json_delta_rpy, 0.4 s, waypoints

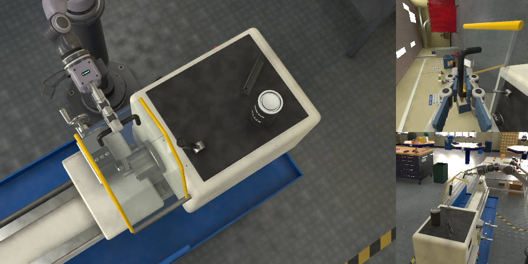R 548 -315 1413, 93 -23 -28, -27 6 -96, 10. Camera 847 -493 2454, -14 27 -95, 73 68 8

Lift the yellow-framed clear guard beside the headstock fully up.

{"arm": {"position": {"x": 35.9, "y": -8.4, "z": 24.4}, "rotation": {"roll": -0.6, "pitch": -2.0, "yaw": 0.1}, "grip": 0.00}}
